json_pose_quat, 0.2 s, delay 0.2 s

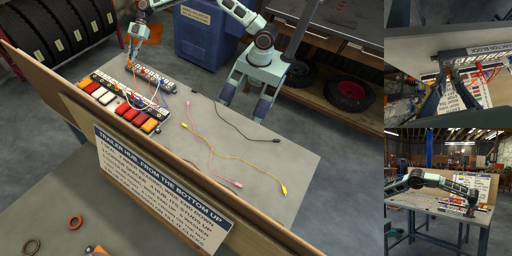R 487 -555 62, 75 17 -64, -22 98 0, 12. Base. Camera 1154 274 836, -50 -31 -81, -56 83 3
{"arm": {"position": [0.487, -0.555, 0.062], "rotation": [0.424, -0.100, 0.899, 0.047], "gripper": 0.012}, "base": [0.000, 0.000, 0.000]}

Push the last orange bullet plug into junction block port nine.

{"arm": {"position": [0.488, -0.556, 0.057], "rotation": [0.421, -0.096, 0.900, 0.050], "gripper": 0.000}}
